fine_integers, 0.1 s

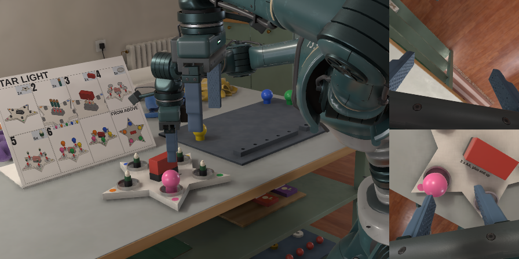R 452 -53 109, 1 0 -100, 24 -97 0, 58. L 268 319 329, 0 0 -100, 0 100 0, 110. Base. Camera 71 1070 562, 26 -91 -32, -96 -26 -5
45207,-5329,10932,-31181,-3824,-121,5752,26846,31870,32883,4,31414,-9,11000,0,0,0

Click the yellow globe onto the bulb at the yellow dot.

45711,-10737,11462,-31190,-3829,-66,5752,26848,31833,32896,4,31413,3,11000,-7,1,2
